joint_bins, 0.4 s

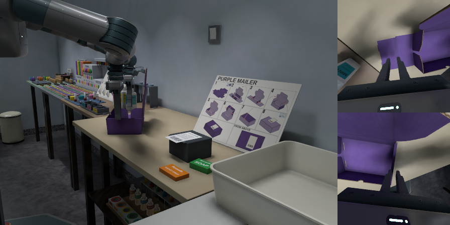R joints 71 25 -101 111 -114 79 -74, 486 -61 89, 2 1 -100, -28 -96 -2, 16. L joints 73 46 -100 90 87 -63 28, 601 273 70, -4 -17 -99, -28 -95 17, 24. Torso joints 821. Base. Camera 312 -1297 386, 31 92 -22, 95 -32 0

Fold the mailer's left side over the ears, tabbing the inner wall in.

128 128 128 128 128 128 128 31 124 127 125 116 126 132 119 48 128 128 128 128
